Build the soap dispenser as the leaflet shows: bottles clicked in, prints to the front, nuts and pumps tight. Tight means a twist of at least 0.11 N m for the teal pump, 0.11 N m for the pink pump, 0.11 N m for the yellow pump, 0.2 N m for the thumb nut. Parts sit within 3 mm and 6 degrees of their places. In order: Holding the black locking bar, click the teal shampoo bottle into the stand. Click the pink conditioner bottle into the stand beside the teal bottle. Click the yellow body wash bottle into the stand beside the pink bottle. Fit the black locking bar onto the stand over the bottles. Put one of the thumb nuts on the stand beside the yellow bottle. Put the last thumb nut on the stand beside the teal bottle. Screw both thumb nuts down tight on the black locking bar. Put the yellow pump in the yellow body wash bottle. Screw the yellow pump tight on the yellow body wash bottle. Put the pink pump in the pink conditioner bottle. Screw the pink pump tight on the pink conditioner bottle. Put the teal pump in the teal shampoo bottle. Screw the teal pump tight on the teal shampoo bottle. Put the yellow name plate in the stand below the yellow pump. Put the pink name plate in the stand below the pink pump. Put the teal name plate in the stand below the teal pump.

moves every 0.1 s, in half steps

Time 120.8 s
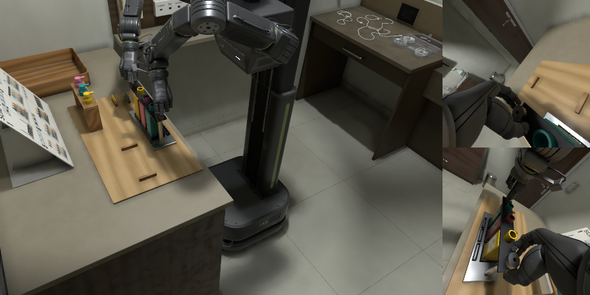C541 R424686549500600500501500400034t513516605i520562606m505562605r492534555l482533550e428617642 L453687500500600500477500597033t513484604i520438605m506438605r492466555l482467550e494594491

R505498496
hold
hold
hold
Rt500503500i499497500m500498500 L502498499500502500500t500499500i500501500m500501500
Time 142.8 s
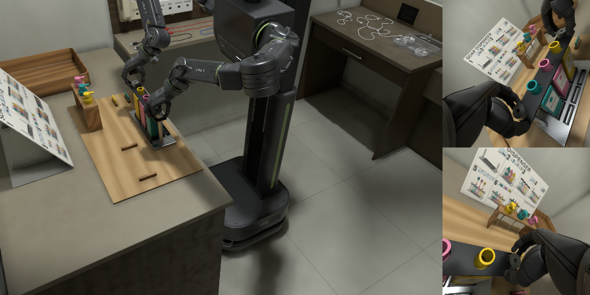C541 R424686548501600501401501488033t512516604i520562605m505562605r491535550l482534546e432594607 L453687500501600501598499518031t514483604i520439605m505440605r492465549l481465545e526618453

R500500504498386501500t501500500r500500503l500500503e457606662 L498498505498394501500t499501500m500499500r500502503l501501503e408464550
R499500503498390501500r500500502l500500501e477606648 L500498504500398500500i500499500r500502503l500500503e402432568
R499498503498396501500l501500501e492594623 L503498501499396498500m500499500l500500502e399412591
R499498503498406501500r500500502l501500501e504568593 L504498498497390499500r500500502e401404613
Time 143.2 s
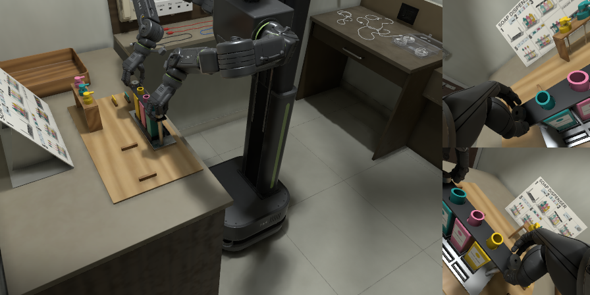C541 R424687548501600501424501435033t513516604i520562605m505562605r491535554l481533548e426611632 L452687500500600502575499566032t513483604i520439605m505439605r492467552l482466547e511609463

R499498503498416501500e506548565 L504498498496384497500l500500501e406406630
R499500503497428499500l500500501 L504498498497380499500e420424630
R500498500497436499500r500499501e504524527 L502496499497388499500r500500501l500500501e438448613
R500498500497444499500 L503496501500402500500r500499502l501501502e455468592
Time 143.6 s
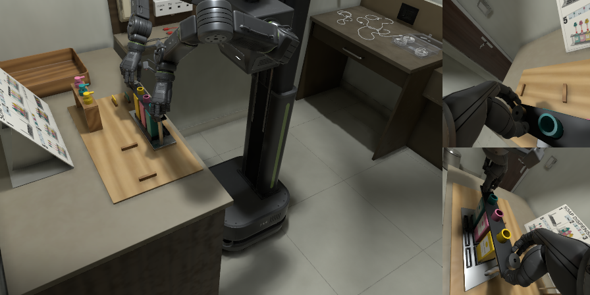C541 R424687548500600501469501405033t513516604i520562605m505562605r491534555l482533549e428617641 L453687500499600500509500600033t513483604i520438605m505438605r492467554l482466549e497596483

R502498499498450501500 L503496501500430500500
R502498499500452500500 L503496501500460500500l500501501
R504498498500462500500
R504498498500476500500 L504500498
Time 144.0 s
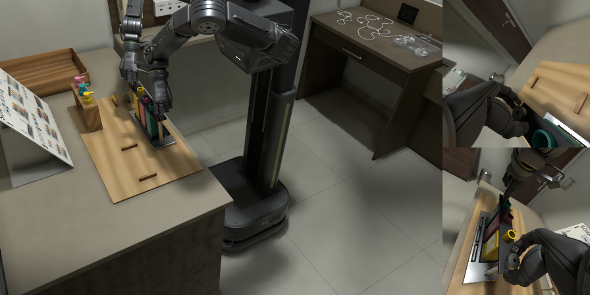C541 R424687548500600500494500400033t513516604i520562605m505562605r491534556l482533550e428618641 L453687500499600500478500597033t513483604i520438605m505438605r492466555l482467550e494594491

hold
Ll501500500
hold
hold
R504498498500502500500t500502500i500498500m500497500 L504500498500502500500t500497500i500502500m500502500
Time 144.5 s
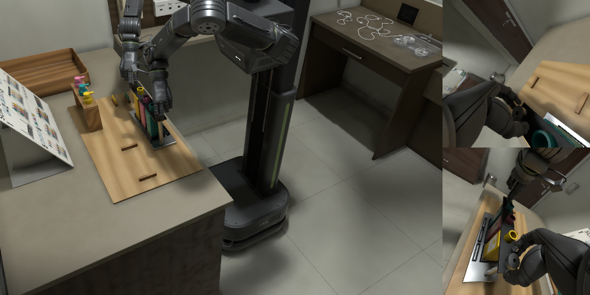C541 R424686548500600500502500400033t513516604i520562605m505562605r491534556l482533550e428618641 L453687500500600500477500597033t513483604i520438605m505438605r492466556l482467550e494594491

Rt500504500i500496500m500495500 Lt500495500i500505500m500504500
R504498498500504500500t500504500i500496500m500495500 L504498498500504500500
R504500498500508500500t500504500i500496500m500496500 L502498499500508500500t500496500i500504500m501504500
R502500499500524500500t500504500i500497500 L502498499500530500500t501487497i499505499m500505499r500500499l500500499e508488498
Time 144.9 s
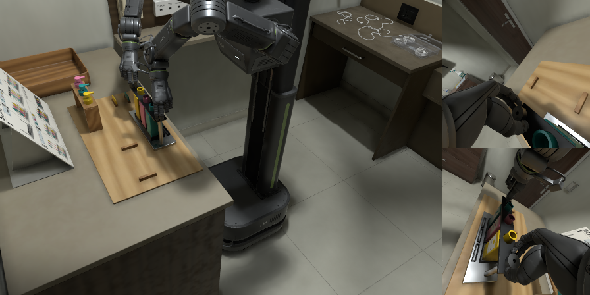C541 R424686548500600500500500400026t513519604i520558605m505558605r491534556l482533550e428618641 L453687500500600500478500598026t513481605i520443605m505442605r492466556l482467550e494594490

R502500499501540502500t500505499m500497499 L502500499500556500500t503468487i498514495m500513494r500500497l500500498
R504498498501558502500t502522493i499490497m499490496r500500498l501500499 L504500498500586500500t506455472i497522490m499520489e531484468
R505498497500570500500t503530487i498486495m499485493l501500498 L505498497500608500500t505460478i498517493m499516492l501500498e547502431
R503498496498582501500t503528488i498486495r500500497 L505498496500622500500t502467484i498515495m499515494r500500498l501500498e563512409
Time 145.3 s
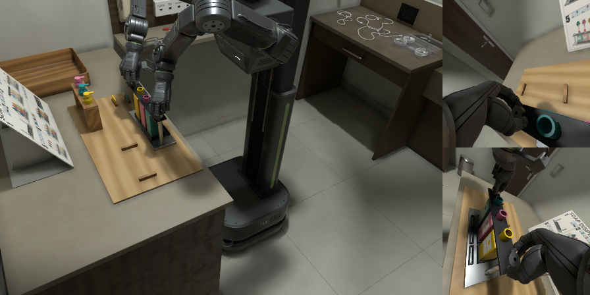C541 R424687549500600501475501403019t513524604i520555605m505556605r491534555l482533549e428618641 L452687500500600500514500599017t515475604i520447604m506445604r492466553l482467549e498592486

R503496496498592501500t503528488i498486495m500484493l501500498 L503498496501626502500t500471487i498512496m499513495r500500498e577532391
R501496497498604501500t503530486i497483494m499482492r500500498l500500498 L504498498503628501500t497476491i498510498m500509497r500500498l500500498e595562374
R501496497500610500500t503527489i498485495m499484494r500500498 L504498498501628502500t496482494i499506498m500506498r500500498l500500498e612590366
R501496497500608500500t502521493i498490497m499488496r500500498l500500498e484478406 L504498498501626502500t495488496i500504499m500504499r500500498e618606379
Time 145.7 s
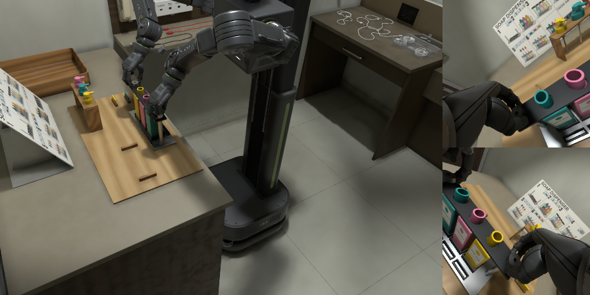C541 R424687548501600500422501437018t513524604i520554605m503554605r491533552l482533546e425619633 L452687501501600501583498556018t515476604i519446605m505445604r492466551l483467546e513600466

R502498499501600502500t501515495i499493498m501492497r500500498e494450392 L503498496499620503500t495491497i500502499m500503499r500500498l500500498e606586411
R502498499501602502500t501511497i499496499m501494498r500500498l500501498e509420372 L502498495499608503500t496494499i500501500m500502500r500500498e584560443
R501498502501610502500t501508498i499498499m501495498r500501498e528400357 L502498495500596504500t496496499i499500500m500501500r500499499l500499499e558536468
R501498502503620501500t501505499i500498500m501496499r500501498l500501498e545400351 L500498496502580504500t496494499i500501500m500502499e539528480
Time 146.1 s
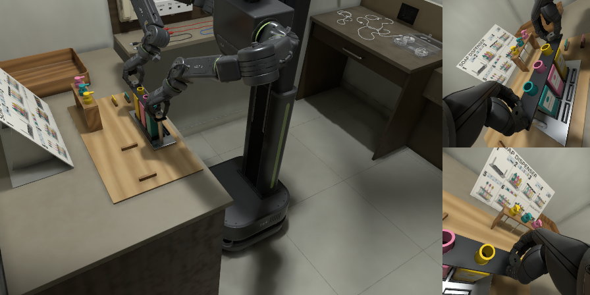C541 R424687548501600499400501494019t512523604i520555605m505556605r492533550l482534544e425608614 L453687501502600500600498492020t514477604i520445605m505444605r492466549l482467544e528612454

R501498502503622501500t501503500i500499500e555414359 L500500496501566502500e525526486
R501498502503610501500m500497499r500501500l501500500e558434382 L501500497501554502500t496495499r499499500l500499500
R503498501500590500500l501500501e553450407 L499498498501546502500t496494498
R503498501500558500500t501502500i499499500r500501501l500499502 L499498498501530502500
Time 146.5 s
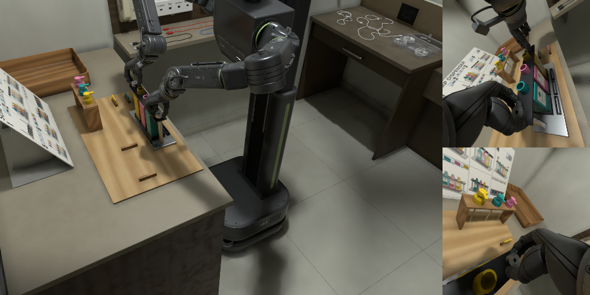C541 R424687548500600500414500551021t512522604i520555605m505556606r492534549l482535543e434595593 L453687500501600500592499461020t514477605i520445605m505444605r492465549l482466544e531614452

Rm500497499r500500502l500499502
Rt501501500i499499500m500497499r500500502l500499502 Lt497491498i499504499m500504499r500499499l500500499
Rr500500502l500500502 Lt498486496i499506498m500506498
Rt501500499r500500502 Lt498484495i499507498m500507498
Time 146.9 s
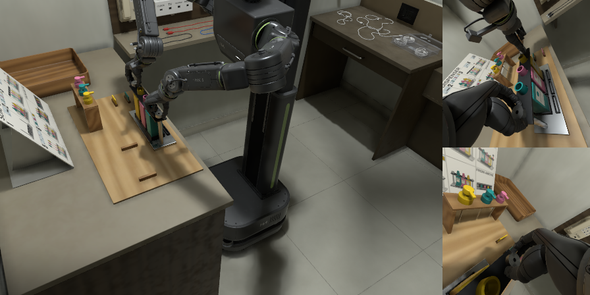C541 R424687548500600500425500566022t513522605i520556606m505556606r492535551l482533546e436594589 L453687500500600500588500452020t514477604i520445605m505444605r491464548l482465543e531614452

Ri500499499l500500502 Li499507498m500507498
Rm500498499r500499502 L501500502r500500499
Ll500499500
Rt499501500i500499500
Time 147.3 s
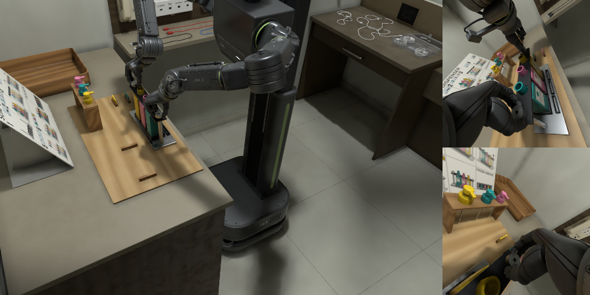C541 R424687548500600500425500566022t513522604i520556605m505557606r492534553l482533548e436594589 L453687500500600500588500452019t513476604i521446605m506445605r491464547l482465543e531614452

hold
hold
R501498502
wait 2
Rm500498500 L500498500t499490497i499504499m499505498
R501498502500494500500i500499500m500499500 L499498498500494500500t500497500i500501500m500502500
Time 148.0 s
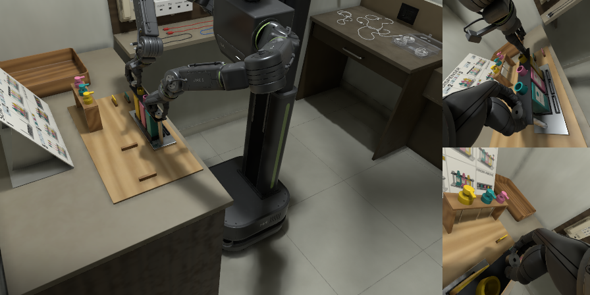C541 R424687548500600500425500566022t513522604i520556605m506557606r492534553l482533548e436594589 L453687500500600500588500452019t513477604i520446605m506445605r491464547l481465543e531614452

R503498501500474500500t500499500i500501500m500501500 L499498498500478500500t500501500i500499500m500499500
R503498501500450500500t500498500i500502500m500502500 L501498497500460500500t500501500i500499500m500498500
R504498503500424500500t500497500i500503500m500503500 L502500499500440500500t500502500i500498500m500498500
R504500503500404500500t500497500i500503500m500503500e495480551 L503500501500426500500t500502500i500498500m500498500
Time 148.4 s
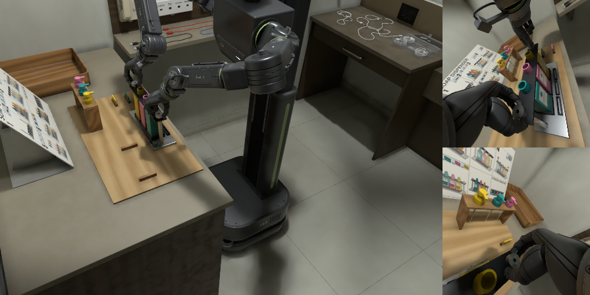C541 R424687548500600500411500545026t513520604i520558605m506558606r492534553l482533548e436592593 L453687500501600500596499470023t513479604i521443605m506442605r491464547l481465543e531615452

R504500503500390500500t500497500i500504500m500504500r500500501l500500501e476502582 L501498502500410500500t500504500i499496500m500496500r500500501l500500501
R504500500500384500500e454542619 L498496501498400501500t499504500i499496500m500496500r500500503l500501503
R504500503499382498500r500500502e442582653 L498498501499394503500i499496500r500501503l501502505
R500500504497384499500e449604665 L498498505499394503500i500498500r500502505l500501503e419492536
